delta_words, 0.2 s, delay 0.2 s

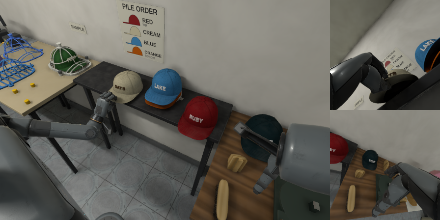R 251 372 181, -1 100 0, 81 0 58, 96, tips 17 -13 122, 29 106 123, 6 107 125, -18 107 121. L -260 609 721, 41 10 91, -8 99 -7, 0, tips 14 -24 125, 23 -37 108, 6 -39 106, -12 -36 101. Base. Camera 656, 1 70 71, 100 -1 0

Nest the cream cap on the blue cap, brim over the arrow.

R right 0 L up 71 away 1 tipaway 0t500482496i499505495m500503498r500501499 B500500500
